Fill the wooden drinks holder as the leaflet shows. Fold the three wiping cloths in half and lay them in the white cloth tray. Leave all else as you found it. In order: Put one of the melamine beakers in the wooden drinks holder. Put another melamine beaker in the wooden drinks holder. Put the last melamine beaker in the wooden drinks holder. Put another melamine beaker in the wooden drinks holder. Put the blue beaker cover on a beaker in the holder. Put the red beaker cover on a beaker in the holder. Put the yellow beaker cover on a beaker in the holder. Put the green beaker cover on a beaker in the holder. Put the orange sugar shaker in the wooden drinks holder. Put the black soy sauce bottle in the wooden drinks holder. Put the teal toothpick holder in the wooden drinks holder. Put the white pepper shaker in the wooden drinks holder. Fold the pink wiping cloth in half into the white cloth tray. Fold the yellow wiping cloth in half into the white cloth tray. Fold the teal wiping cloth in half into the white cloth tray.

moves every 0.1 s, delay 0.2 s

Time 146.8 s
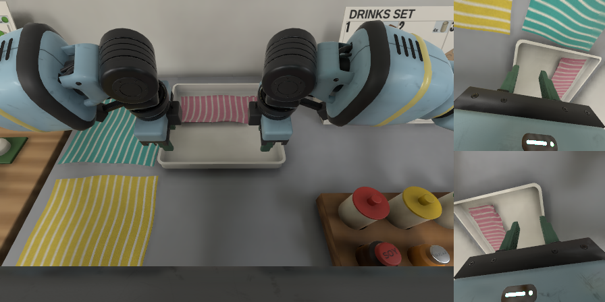C554 R520592324500599517501517401042e595547296 L466593322500599517499483599042e393547291 E500555

R500499498 L500499498498500500500
hold
hold
hold
hold
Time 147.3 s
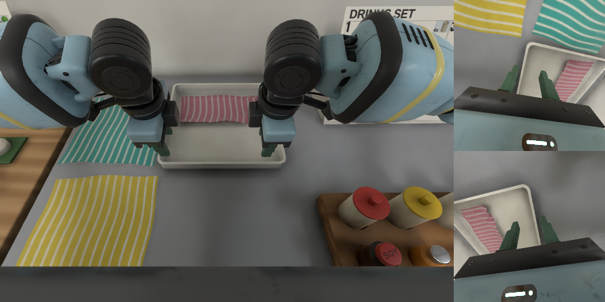C554 R520591322500599514501514401042e595545297 L466592320500599514499486599042e393546291 E500555

B500501501
B500505503
B501512505
B501518508
L497501500 B501524511
B501528513
B501531514
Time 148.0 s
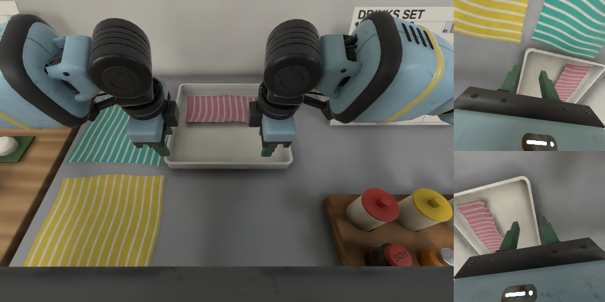C554 R520592322500599514501514401042e592545297 L465592320500599514499486599042e390546290 E500555

B501533515
B502535516
B502535516
B501533516
B501531515
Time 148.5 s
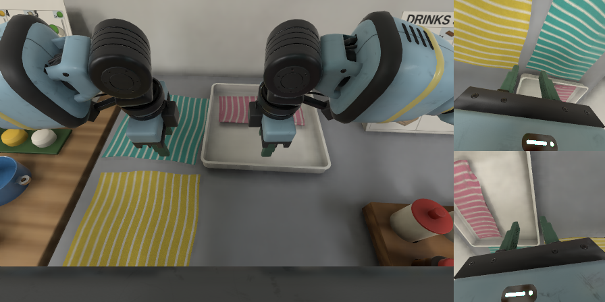C554 R520591322500599514501514401042e595545296 L465592320500599514499486599042e393546291 E500555

B501528513
B501524511
B501518509
B501513506
B500507503
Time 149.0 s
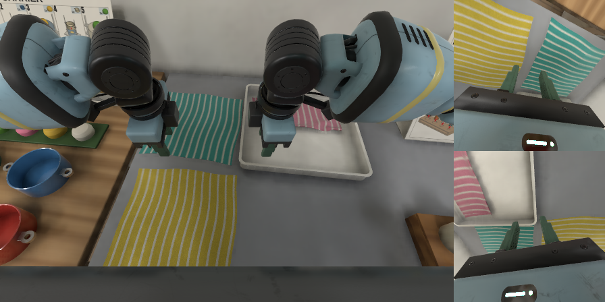C554 R520591322500599514501514401042e594545297 L466592320500599514499486599042e392546291 E500555

hold
hold
hold
hold
hold
